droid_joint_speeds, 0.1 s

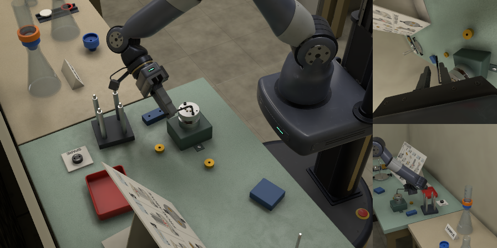R joints 17 47 80 44 94 -42, 477 32 137, -27 80 -54, 5 -54 -84, 24. Torso joints 420. Base. Camera 741 886 1009, -24 -66 -72, -93 36 -2

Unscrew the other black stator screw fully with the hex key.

[-0.23, -0.49, 0.33, -0.56, -0.66, 0.53, 0.78, -0.001, 0.000, 0.000, 0.00]
